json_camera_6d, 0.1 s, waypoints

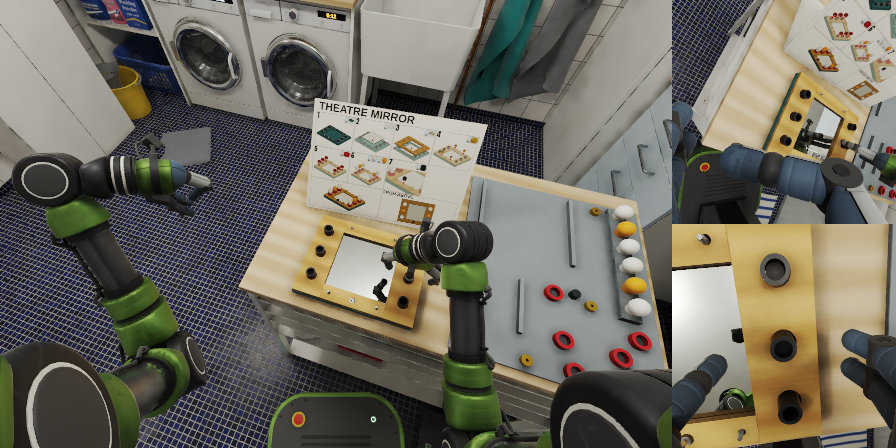R 176 111 778, 13 43 89, 94 23 -25, 84, tips 0 -52 146, 12 50 147, -12 50 147. L -238 -58 640, 46 13 88, 86 -32 -41, 30, tips 0 -27 116, 12 -74 147, -12 -73 147. Base. Head 0 57. Camera 793, 0 -54 -84
{"right": {"position": [0.176, 0.111, 0.778], "rotation": [0.312, -0.871, 0.379, 0.941, 0.230, -0.246], "gripper": 0.084, "thumb": [0.000, -0.052, 0.146], "index": [0.012, 0.050, 0.147], "middle": [-0.012, 0.050, 0.147]}, "left": {"position": [-0.238, -0.058, 0.640], "rotation": [-0.228, -0.937, 0.263, 0.856, -0.322, -0.405], "gripper": 0.030, "thumb": [0.000, -0.027, 0.116], "index": [0.012, -0.074, 0.147], "middle": [-0.012, -0.073, 0.147]}, "base": [0.000, 0.000, 0.000], "head": [0.001, 1.000]}

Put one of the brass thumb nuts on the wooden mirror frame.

{"right": {"position": [0.180, 0.097, 0.759], "rotation": [0.316, -0.869, 0.381, 0.942, 0.240, -0.233], "gripper": 0.068, "thumb": [0.000, -0.041, 0.146], "index": [0.012, 0.038, 0.147], "middle": [-0.012, 0.038, 0.147]}, "left": {"position": [-0.238, -0.058, 0.640], "rotation": [-0.228, -0.937, 0.263, 0.856, -0.322, -0.405], "gripper": 0.030, "thumb": [0.000, -0.027, 0.116], "index": [0.012, -0.074, 0.147], "middle": [-0.012, -0.073, 0.147]}, "base": [0.000, 0.000, -0.001], "head": [-0.013, 0.996]}
